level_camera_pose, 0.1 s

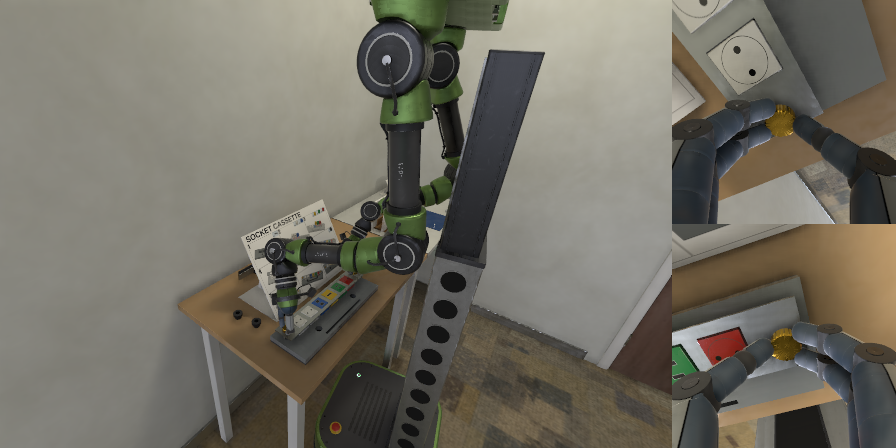R 114 701 991, 4 100 2, 72 -5 70, 15, tips 0 -17 144, 12 15 146, -12 15 146. L -100 700 682, -1 100 3, 32 4 -95, 15, tips 0 16 143, 12 -15 146, -12 -17 146. Base. Camera 1568, 3 46 89, 100 -6 0
R528675498504600502572495570015t500500500i500500500m500500500 L475675420499600503532504405015t500500500i500500500m500500500 B500500500

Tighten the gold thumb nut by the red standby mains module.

R529675498503600502579496561000t500504498i500498499m500497499 L475675420500600503496503400000t500491497i500508497m500510497
